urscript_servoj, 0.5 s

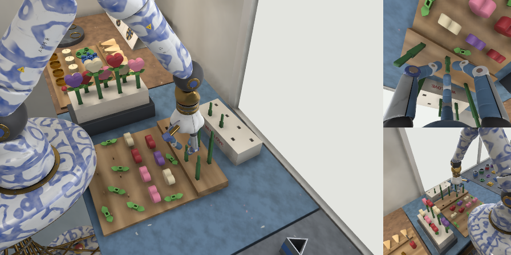R joints 11 33 -1 116 1 31 -96, 466 -86 103, 0 -1 -100, 11 99 -1, 24, tips 0 -20 147, 18 10 147, -17 10 147. Torso joints 589. Base. Camera 131 -592 792, 40 58 -71, 84 -54 4
servoj([0.1906, 0.5761, -0.0188, 2.0179, 0.0106, 0.5424, -1.6740])
rq_move(211)
set_thumb([0.000, -0.020, 0.147])
set_index([0.018, 0.010, 0.147])
set_middle([-0.017, 0.010, 0.147])
set_torso([0.589])
set_base([0.000, 0.000, 0.0000])

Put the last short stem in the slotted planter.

servoj([0.1949, 0.6582, -0.0129, 2.0163, 0.0074, 0.4597, -1.6702])
rq_move(223)
set_thumb([0.000, -0.018, 0.147])
set_index([0.015, 0.009, 0.147])
set_middle([-0.015, 0.009, 0.147])
